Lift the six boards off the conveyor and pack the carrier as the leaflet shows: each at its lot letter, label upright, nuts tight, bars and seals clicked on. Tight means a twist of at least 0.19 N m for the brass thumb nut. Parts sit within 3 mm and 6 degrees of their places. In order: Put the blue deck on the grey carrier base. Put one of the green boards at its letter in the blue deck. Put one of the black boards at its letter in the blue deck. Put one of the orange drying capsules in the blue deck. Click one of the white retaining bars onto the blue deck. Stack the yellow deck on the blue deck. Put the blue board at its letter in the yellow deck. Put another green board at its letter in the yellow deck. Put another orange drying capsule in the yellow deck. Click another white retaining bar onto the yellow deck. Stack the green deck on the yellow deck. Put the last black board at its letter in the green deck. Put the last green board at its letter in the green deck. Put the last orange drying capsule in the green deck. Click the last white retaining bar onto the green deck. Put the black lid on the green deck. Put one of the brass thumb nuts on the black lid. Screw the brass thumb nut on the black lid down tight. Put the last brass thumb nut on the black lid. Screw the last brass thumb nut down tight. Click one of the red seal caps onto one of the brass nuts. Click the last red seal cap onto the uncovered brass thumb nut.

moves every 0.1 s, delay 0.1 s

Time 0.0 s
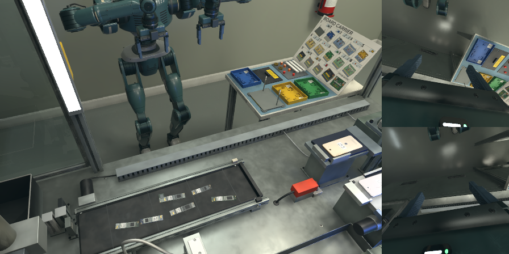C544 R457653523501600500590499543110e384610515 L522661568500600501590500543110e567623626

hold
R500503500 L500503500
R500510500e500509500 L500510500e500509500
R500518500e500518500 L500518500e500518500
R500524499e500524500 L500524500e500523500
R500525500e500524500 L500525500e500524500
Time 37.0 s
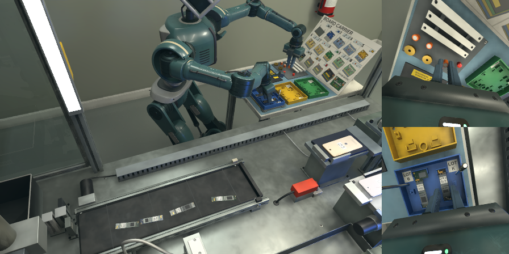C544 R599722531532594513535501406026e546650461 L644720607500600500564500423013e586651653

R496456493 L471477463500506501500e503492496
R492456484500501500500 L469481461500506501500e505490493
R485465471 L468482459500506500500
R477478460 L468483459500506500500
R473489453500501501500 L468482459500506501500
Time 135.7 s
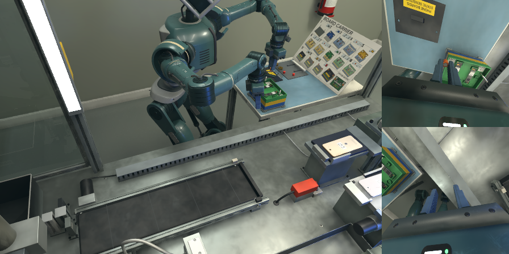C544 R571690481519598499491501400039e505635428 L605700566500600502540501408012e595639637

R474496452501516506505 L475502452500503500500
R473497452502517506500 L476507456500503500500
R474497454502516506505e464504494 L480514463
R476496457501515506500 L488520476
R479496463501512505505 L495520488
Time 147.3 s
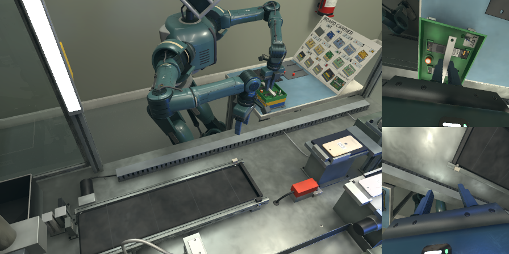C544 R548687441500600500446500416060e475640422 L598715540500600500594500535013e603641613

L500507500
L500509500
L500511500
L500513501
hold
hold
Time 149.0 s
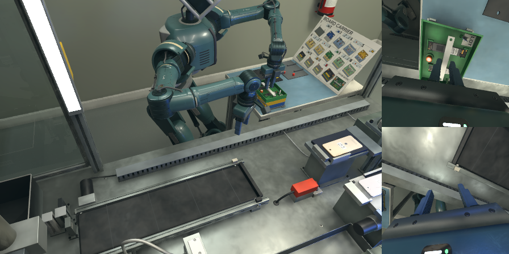C544 R548687441500600500446500416060e475641422 L599710540501600500594499535020e602639614

L508481537503500501503
L510490546504500501500
L511498549504500502500e486501540
L511504550504500502500
L510508550504500502503
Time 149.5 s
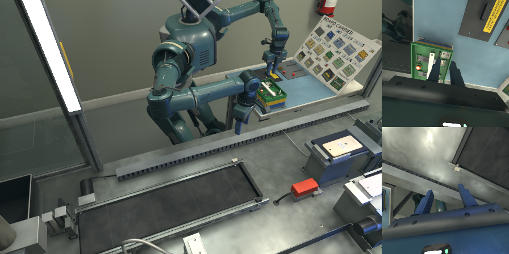C544 R548687441500600500446500416060e475641422 L603702560499600504594500535023e597637632

L510513549504500501500
L510517548505499501500
L510521547505499502500
L510524544504500502500e483510523
L509527538504500501500
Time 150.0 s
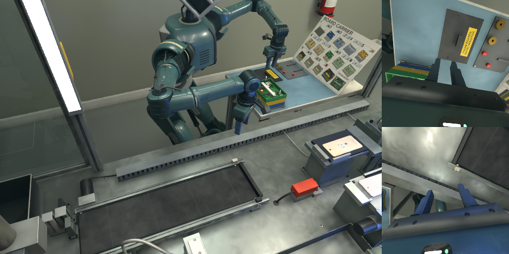C544 R548687441500600500446500416060e475641422 L609709586496599511594500535026e588643650

L507527529503500501500
L504526518502500501500
L502521508502500500500
L500513502
L500507500
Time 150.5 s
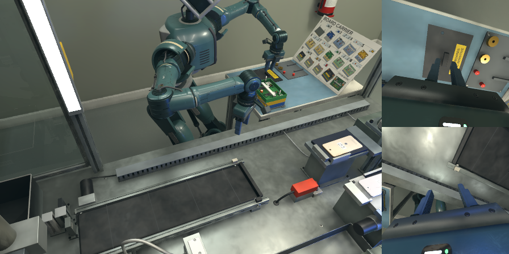C544 R548687441500600500446500416060e475641422 L612722599494599516594500535026e584647655

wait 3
L500500500
hold
hold
L500505500
L500509500
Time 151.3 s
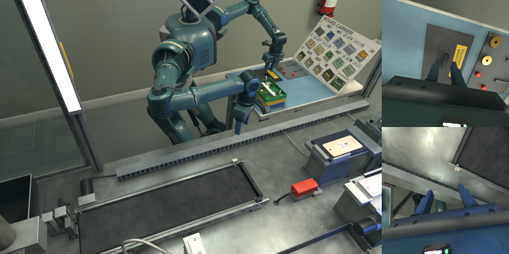C544 R548687441500600500446500416060e475641422 L612724599494598517594500535026e584648655

L501512501
L500511501
L500509500
L500506500
L500503500501499500500
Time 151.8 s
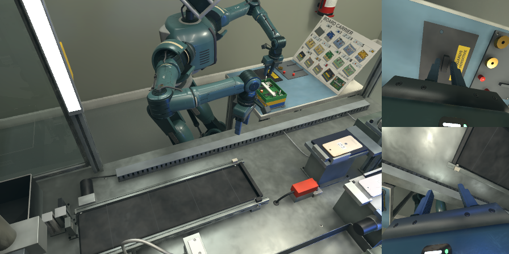C544 R548687441500600500446500416060e475641422 L612730599494598517594500535026e585649654

hold
L500500500500500500500
L500500500500500500474
hold
hold
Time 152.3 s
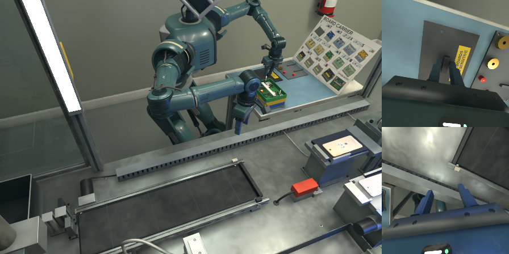C544 R548687441500600500446500416060e475641422 L612730599494598517593500536017e585649654

hold
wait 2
L500493500
L500486500500501500500
L501477498500504500500
L501472496500509500500e497490503
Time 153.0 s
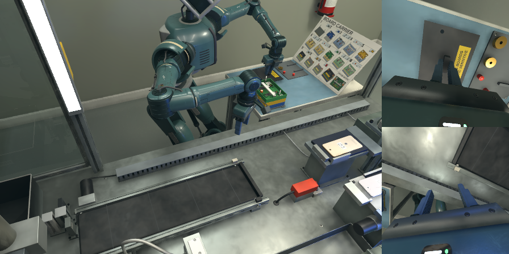C544 R548687441500600500446500416060e475641422 L612727599494598517594499535013e585649654

L502472494500519500500e500489499
L503475493500529500500e500492499
L504476491500534500500e501491498
L503477490500535500500
L504478488500535500500
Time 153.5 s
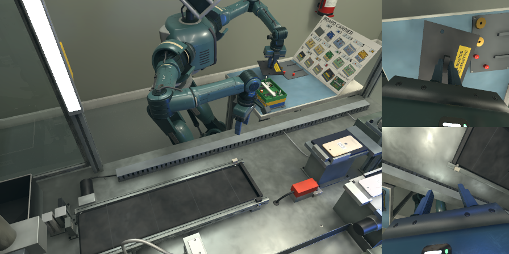C544 R548687441500600500446500416060e475641422 L613714596501598518600500497013e584644654

L505479486500535500500
L505481483500535500500
L505484481500535499500
L506487479500534499500
L507490477500535500500e508491488
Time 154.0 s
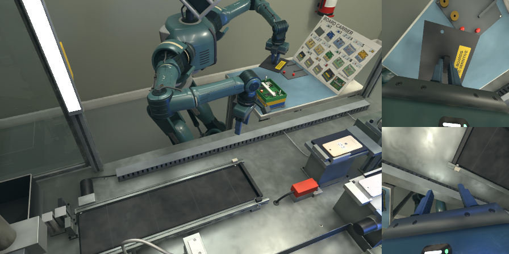C544 R548687441500600500446500416060e475641422 L615703588511598514578500437013e586641652

L506493475500535500500
L506495474500535500500
L506497475500534500500
L507498474499535500500
L506499474499535500500e507497488
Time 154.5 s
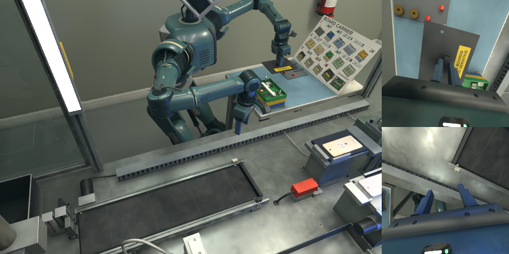C544 R548687441500600500446500416060e475640422 L619700575517598505525500403013e591638645

L506499474500535500500e508497486
L506499474500535499500e508498485
L505499474500536499500e508499485
L505500474500535500500e508500484
L505499474500535500500e508501484
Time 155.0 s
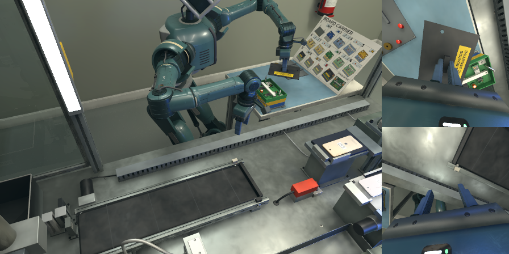C544 R548687441500600500446500416060e475640422 L622699561516599494461500408013e595637637

L505499476500533499500e507501485
L504499478500530499500e507501484
L503500481500522500500e506501485
L503500484500515500500
L503500490500507500500
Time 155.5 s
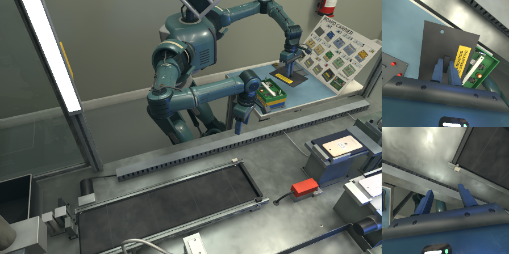C544 R548687441500600499446500416060e475640422 L624699548510599487419500442013e599638628

L501499494
hold
L500500499
hold
hold
hold
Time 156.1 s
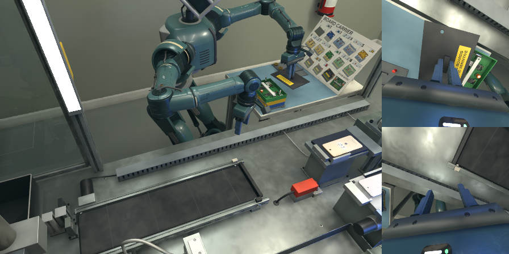C544 R548687441500600500446500416060e475641422 L625700545509599486415500447013e600638625

L494499499500502500500
L487500497500504500500
L476500495500506500500
L466500493500509500500
L459500491500511500500
L458501490500510500500e501496494
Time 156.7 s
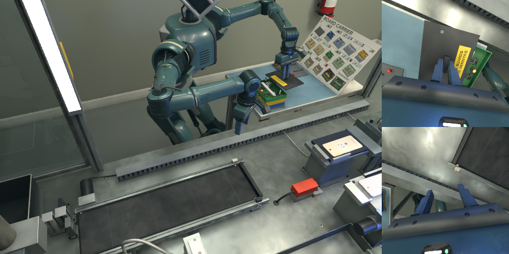C544 R548687441500600500446500416060e475641422 L615700543508599485411500455013e600638626

L463503492500507501500e501495493
L473505495500503501500
L485508497
L494511498500501500500
L499510499
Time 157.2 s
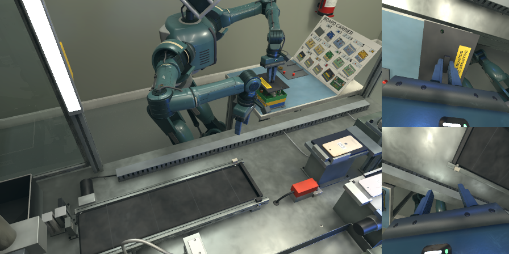C544 R548687441500600500446500416060e475641422 L599702540506599484407500464013e600637623

L500509500
L500506500
hold
L500501500
hold
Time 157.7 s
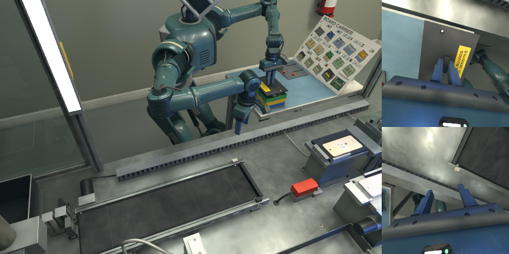C544 R548687441500600500446500416060e475641422 L598706540506599485406500465013e601639622

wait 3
L500500500
L500502500
L500504500
L500505500
L500505500
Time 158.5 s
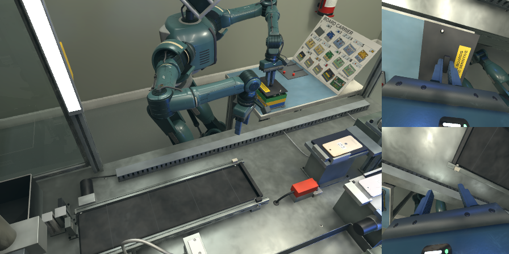C544 R548687441500600500446500416060e475641422 L598707540506599485406500465013e601639622

L500504500
L500504500
L500504500
L500505500
L500505500
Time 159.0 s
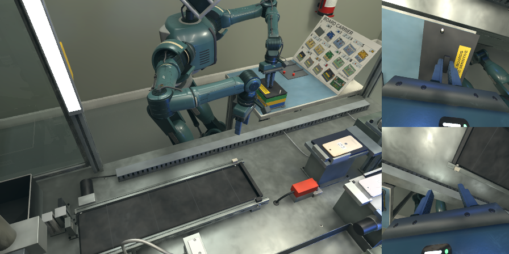C544 R548687441500600500446500416060e475641422 L598709540506599485406500465013e601640622

L500500500
hold
hold
hold
hold
hold
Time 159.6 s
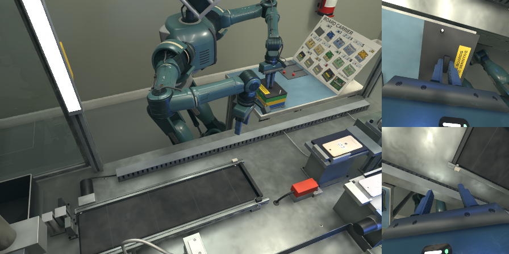C544 R548687441500600500446500416060e475641422 L598709540506599484406500465013e601641622

hold
L499500500
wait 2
L501500499
hold
L500500499
L499500499
L498500499
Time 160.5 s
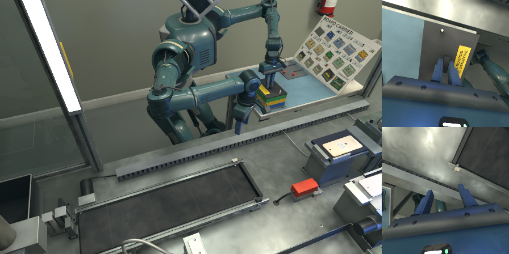C544 R548687441500600500446500416060e475641422 L598710539506599485406500465013e601641622

L499499500
L500499501
L500500502
L501500502
L500500501
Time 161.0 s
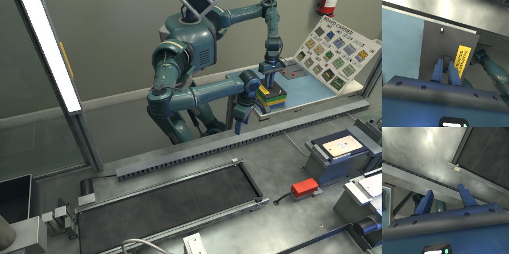C544 R548687441500600500446500416060e475641422 L598710540506599484406500465013e601641622

L499500501
L498500500
hold
L499500500
L500500500
L501501500
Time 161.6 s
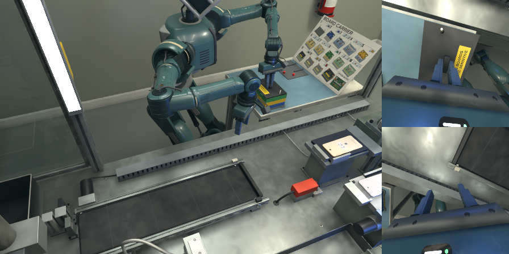C544 R548687441500600500446500416060e475641422 L598710540506599484406500465013e601641622

L500503500
hold
L500501500
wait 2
L500502500500500500511
hold
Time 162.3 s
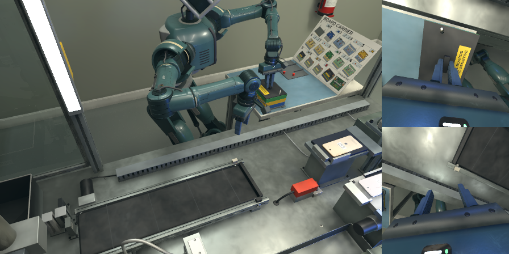C544 R548687441500600500446500416060e475641422 L598710540506599484406500465013e601641622

hold
hold
L501499500
L501493500
L501486502
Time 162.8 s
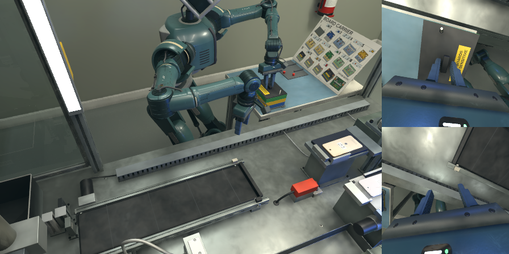C544 R548687441500600500446500416060e475641422 L598711540506599485406500465024e601641622

L504480512
L508478523501499500500
L512485533501494500500
L514494538501486500500e485498535
L514499536501476501500
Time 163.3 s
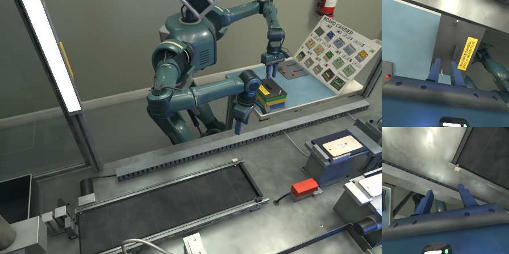C544 R548687441500600500446500416060e475641422 L602702550507599485409500459024e598639631

L513500532501469501500
L512501530501466502500
L511502530502465502503
L511503530502465502500
L511505529501465502500
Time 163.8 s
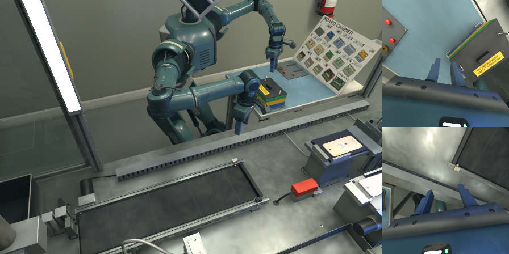C544 R548687441500600500446500416060e475641422 L609702567511599493446500416027e591640644

L510506529501465502500e489502516
L510507529501465502500e490502513
L510507529500465502500e489505514
L510508529500465502504e489507514
L510507528500465502500e489505513
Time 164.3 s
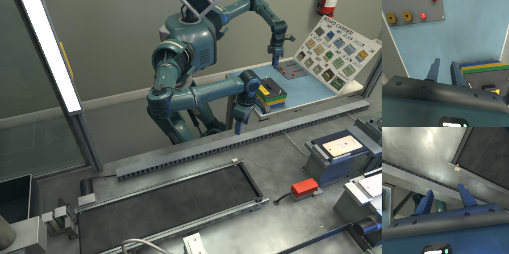C544 R548687441500600500446500416060e475640422 L614706583509600500508500400027e585643653

L510507528500465502504
L510507528499465502500
L509507528499465502500
L509508528499465502500
L510508527499465501500
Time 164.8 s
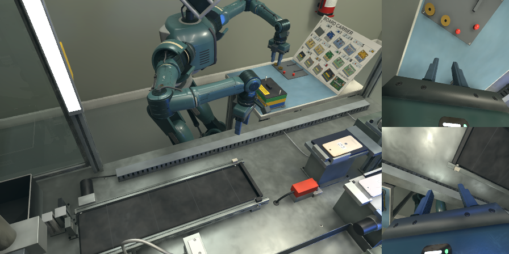C544 R548687441500600500446500416060e475641422 L620709598504600504567500426033e579646659

L510507527499466501500
L510507528498465501503
L510508527498465501500
L510508527498465500500
L510508527499465500500
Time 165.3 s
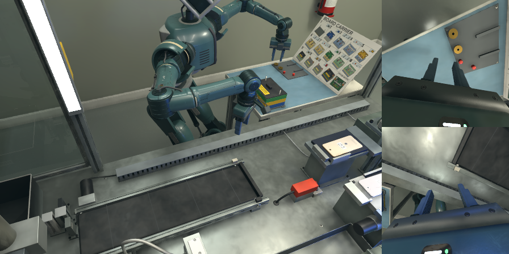C544 R548687441500600500446500416060e475641422 L625714612500600502598500481036e574649665

L510509526499467500500
L510513523498470500500
L508517521498475500500
L505521514499486500500
L503522508
